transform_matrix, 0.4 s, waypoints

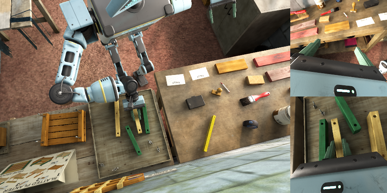R 544 -178 29, 67 -14 -72, -21 -98 0, 22. L 255 520 183, 81 -11 -58, -39 -84 -39, 110. Base. Camera 730 -250 964, -28 17 -94, 44 90 3
right matrix: 0.707 -0.212 0.674 0.544 -0.156 -0.977 -0.143 -0.178 0.689 -0.004 -0.725 0.029; gripper: 0.022
left matrix: 0.440 -0.388 0.810 0.255 -0.536 -0.837 -0.109 0.520 0.720 -0.387 -0.576 0.183; gripper: 0.110
base: 0.000 0.000 0.000

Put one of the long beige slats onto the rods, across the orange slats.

right matrix: 0.707 -0.212 0.674 0.544 -0.157 -0.977 -0.142 -0.179 0.689 -0.005 -0.724 0.037; gripper: 0.000
